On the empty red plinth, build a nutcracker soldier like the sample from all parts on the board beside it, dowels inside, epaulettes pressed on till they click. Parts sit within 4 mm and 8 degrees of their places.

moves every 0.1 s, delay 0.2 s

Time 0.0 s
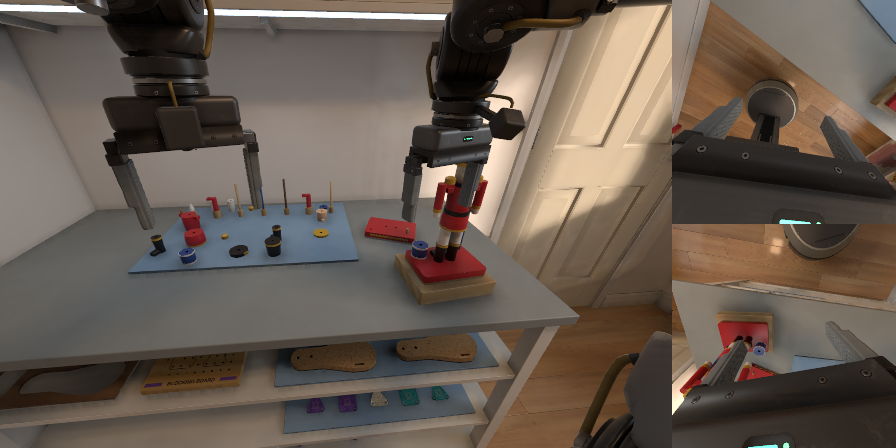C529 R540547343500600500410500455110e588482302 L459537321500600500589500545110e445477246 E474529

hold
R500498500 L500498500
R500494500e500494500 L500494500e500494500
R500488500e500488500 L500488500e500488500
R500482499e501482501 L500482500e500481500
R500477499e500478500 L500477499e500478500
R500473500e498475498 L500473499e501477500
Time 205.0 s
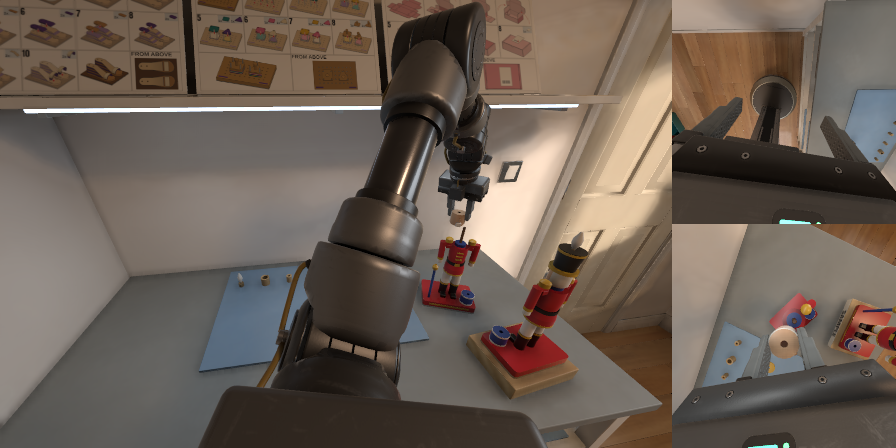C528 R587583415522595522573500431036e532493349 L398537242500600500508500600110e455477191 E415528

R500500500
hold
hold
hold
R508500500
R516501501
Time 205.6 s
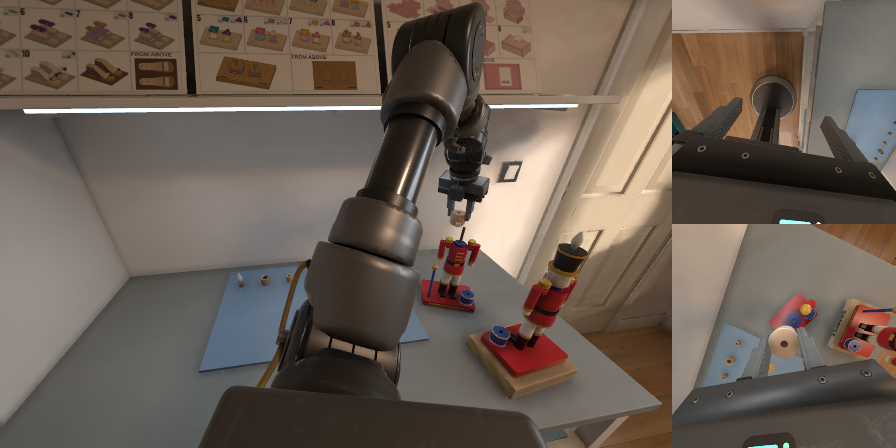C528 R587583415522595522573500431036e532493349 L398537242500600500508500600110e454477191 E415528

R518502502500500501500
R515503502
R509505501
R503507500
R500508500
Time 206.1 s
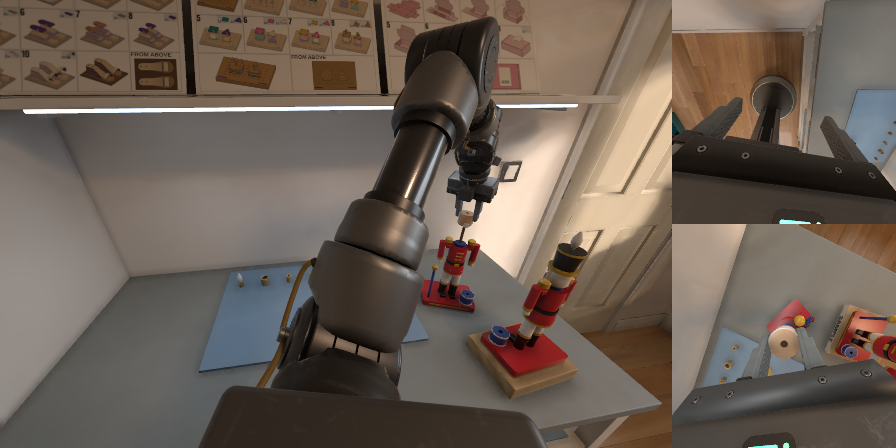C528 R593584416521595522573500431036e537496350 L398537242500600500508500600110e454477191 E415528

R499507500
R500505500
hold
hold
hold
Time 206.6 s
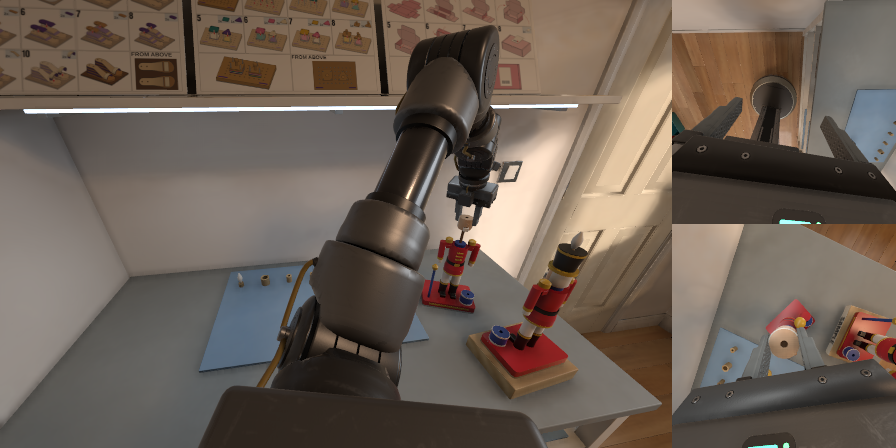C528 R594587416521595523573500431036e538498351 L398537242500600500508500600110e454477191 E415528

R500509499
R500519499
R500524499
R500522500
R499518500
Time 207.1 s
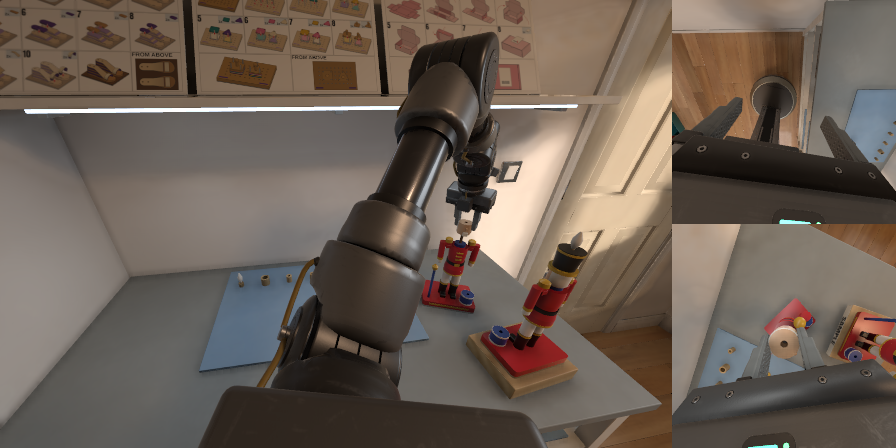C528 R594591416521595523573500431036e539499352 L398538242500600500508500600110e455477191 E415528

R499514499
R499508499
R500503499
hold
hold
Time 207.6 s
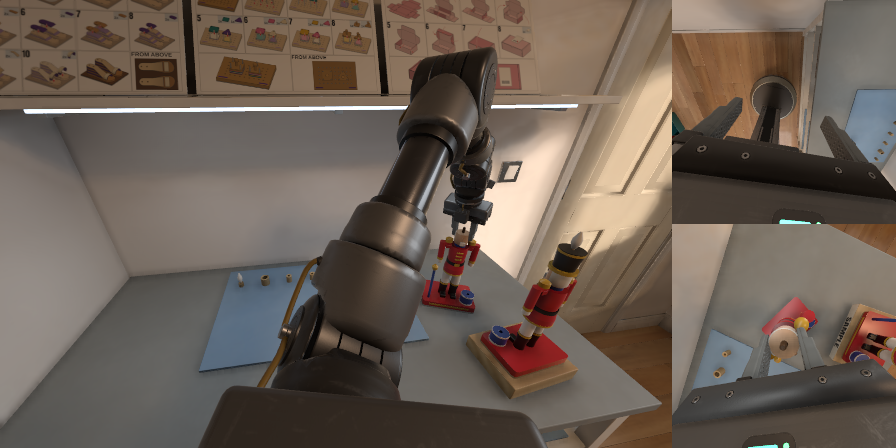C528 R594599416521595523573500431036e541503354 L398537242500600500508500600110e455477191 E415528

R500501500500500500513
hold
hold
hold
R500498500
R500490500
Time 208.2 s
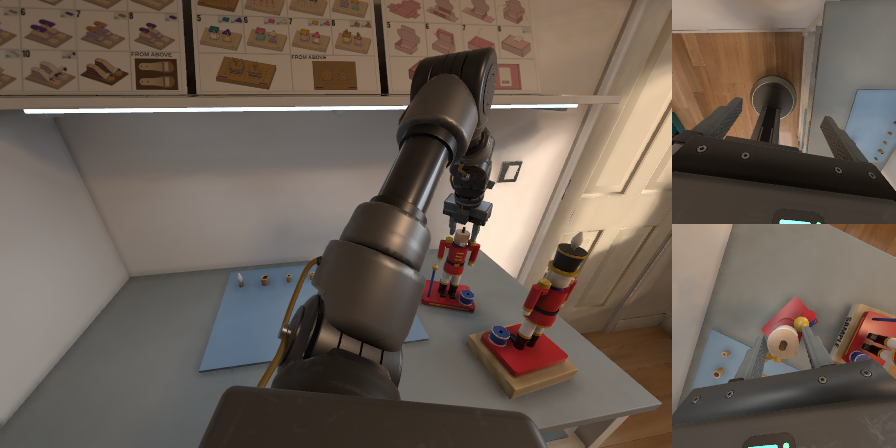C528 R594599416521595523573500431049e541503354 L398537242500600500508500600110e454477191 E415528

R500481500
R500474499
R496473498500500500503
R484482494
R468497490500499500506
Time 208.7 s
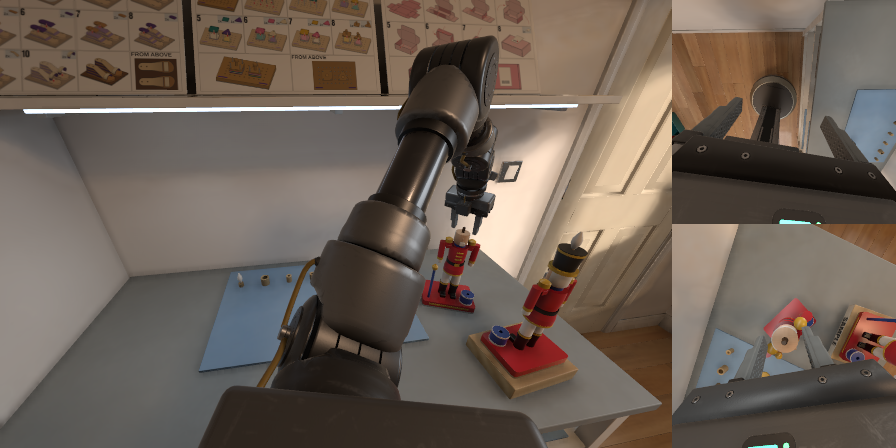C528 R594593416521595523573500431049e540500353 L398537242500600500508500600110e454477191 E415528

R456514488500497500500e473486500
R451526487499496500504
R450538488499496500500
R450544490499495500504
R451548492500494500500
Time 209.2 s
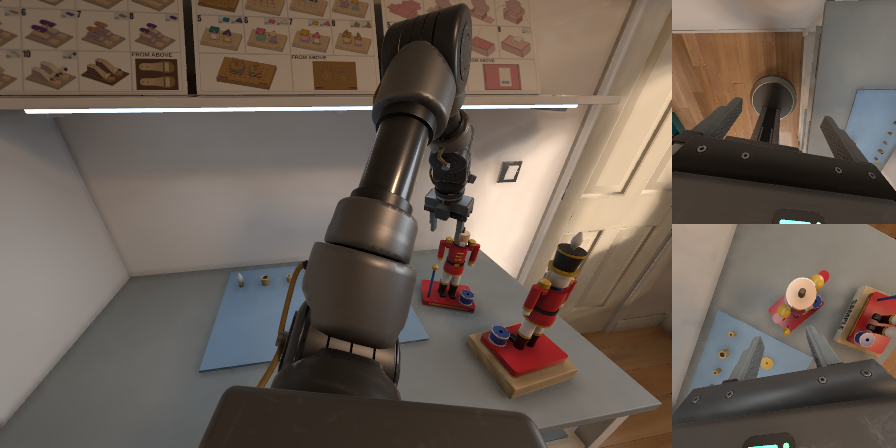C528 R575596411521595523575500434059e529493351 L398538242500600500508500600110e455477191 E415528

R451549492500494501500
R451550493500494501500
R453551496500493500500
R457553499500493500500
R461554501501494501500
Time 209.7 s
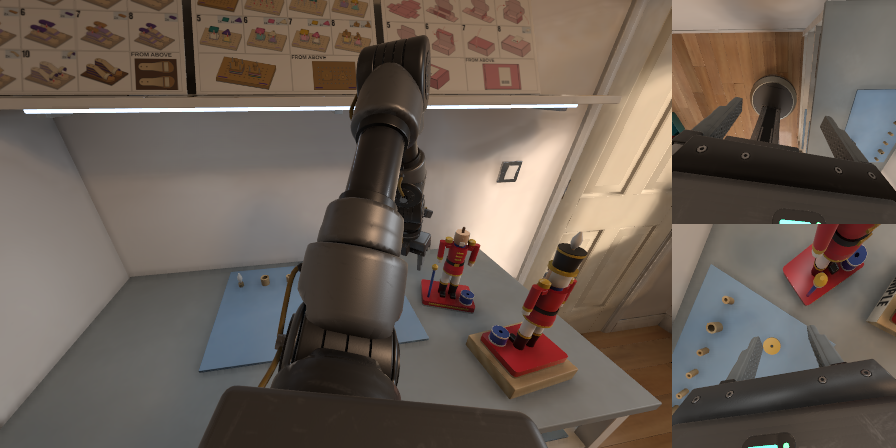C528 R553618407518595525581500441063e521499361 L398537242500600500508500600110e454477191 E415528

R470552503501496501500
R479547503500497500500
R489536502500498500500
R495527500
R499516499501499500500
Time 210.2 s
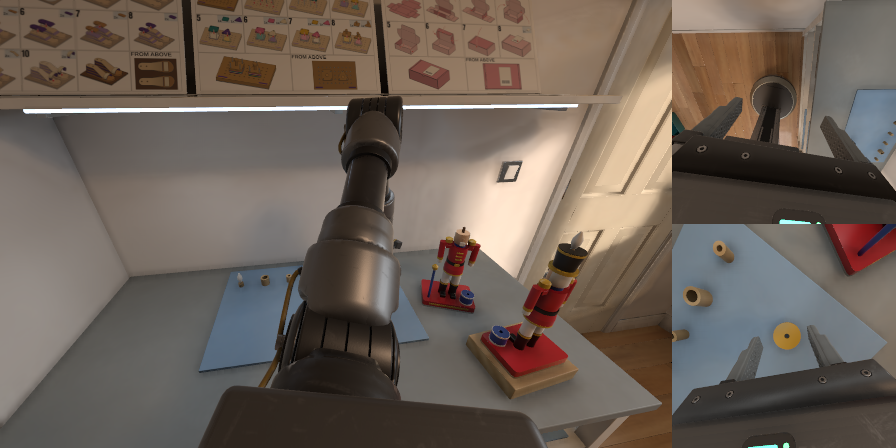C528 R535646407516595526586500449063e517517374 L398537242500600500508500600110e454477191 E415528

R501508499
hold
hold
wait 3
R501505499
R501510498
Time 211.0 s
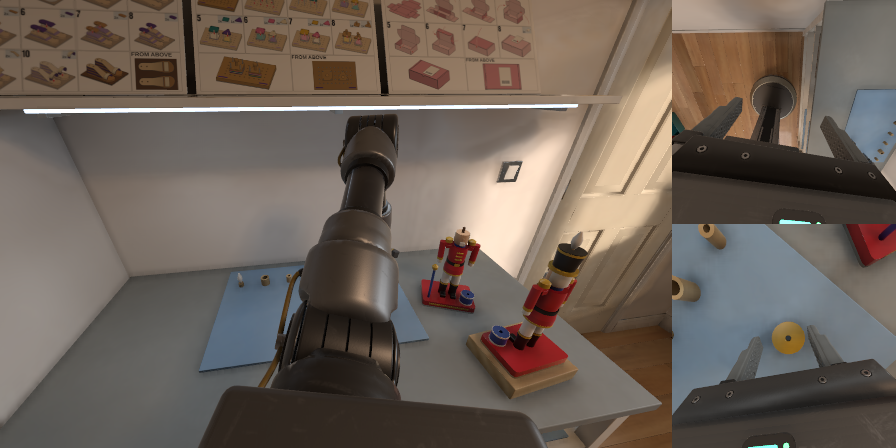C528 R534652408516595527587500450063e516524378 L398537242500600500508500600110e454477191 E415528

R501513498499500500500
R502510499499500500460
R501506499500500500460
R501501499500500500460
R500500499500500500460
